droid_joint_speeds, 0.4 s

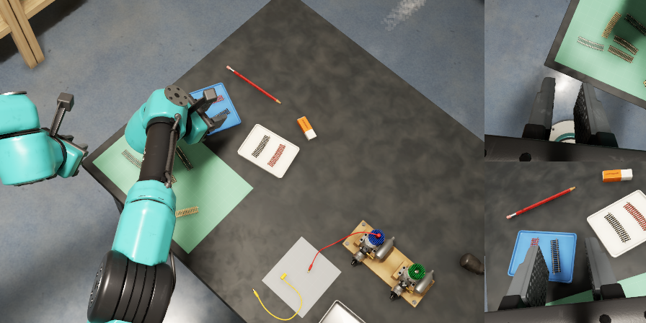R joints -22 71 47 99 -46 85, 878 48 130, 79 -28 -55, -34 -94 -1, 40. L joints -5 25 106 120 -31 51, 616 207 211, 52 11 -85, 8 -99 -8, 23. Camera 376 -253 1234, 37 15 -92, 54 -84 8

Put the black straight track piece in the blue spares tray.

[-0.01, -0.03, 0.06, -0.02, 0.00, 0.03, 0.58, 0.00, 0.00, 0.00, 0.00, 0.00, 0.00, 0.76]
